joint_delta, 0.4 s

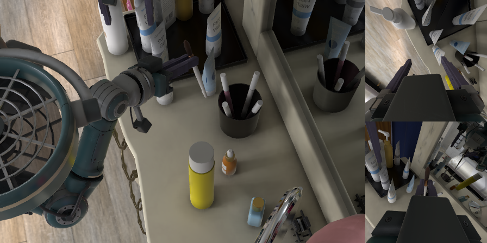R joints 33 13 -22 117 -153 76 166, 476 -44 270, 77 46 -44, 61 -72 31, 9. L joints 92 25 -74 82 90 -106 128, 387 109 255, 2 -3 -100, 94 -33 2, 80. Torso joints 920. Camera 303 -716 1258, 11 48 -87, 96 -28 -3

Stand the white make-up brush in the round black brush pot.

R515373584376403445515491 L499501500501500501500500
